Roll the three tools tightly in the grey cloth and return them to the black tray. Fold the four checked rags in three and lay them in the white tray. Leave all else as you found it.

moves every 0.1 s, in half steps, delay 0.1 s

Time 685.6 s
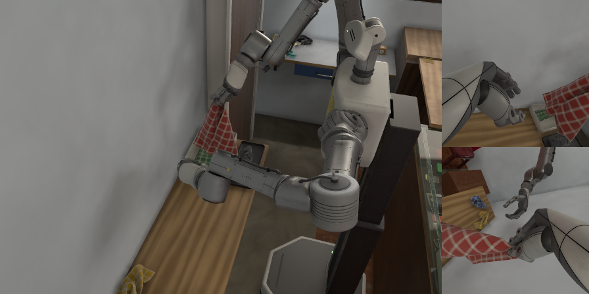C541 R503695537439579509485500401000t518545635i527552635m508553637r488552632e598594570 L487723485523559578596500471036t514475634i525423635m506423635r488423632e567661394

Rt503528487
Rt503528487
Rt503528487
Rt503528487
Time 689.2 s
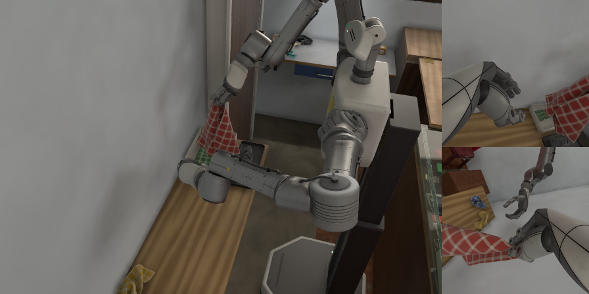C541 R503695537439579509485500401000t518545635i527552635m508553637r488552632e598594570 L487723485523559578596500471036t514475634i525423635m506423635r488423632e567661394

Rt503528487
Rt503528487
Rt503528487
Rt503528487
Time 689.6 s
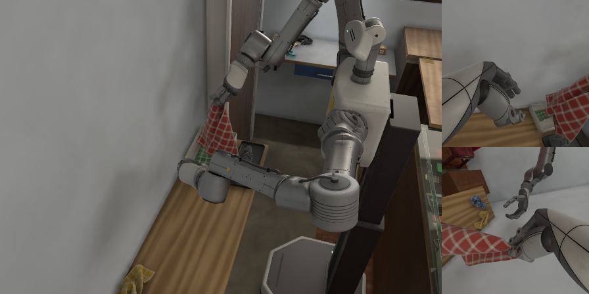C541 R503695537439579509485500401000t518545635i527552635m508553637r488552632e598594570 L487723485523559578596500471036t514475634i525423635m506423635r488423632e567661394

Rt503528487
Rt503528487
Rt503528487
Rt503528487
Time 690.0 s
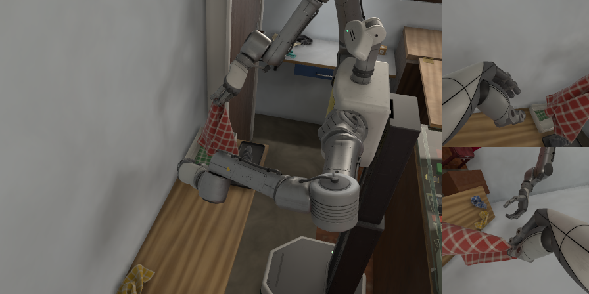C541 R503695537439579509485500401000t518545635i527552635m508553637r488552632e598594570 L487723485523559578596500471036t514475634i525423635m506423635r488423632e567661394

Rt503528487
Rt503528487
Rt503528487
Rt503528487
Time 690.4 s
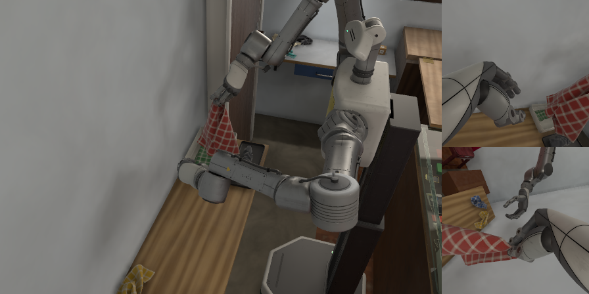C541 R503695537439579509485500401000t518545635i527552635m508553637r488552632e598594570 L487723485523559578596500471036t514475634i525423635m506423635r488423632e567661394

Rt503528487
Rt503528487
Rt503528487
Rt503528487
Rt503528487
Rt503528487
Rt503528487
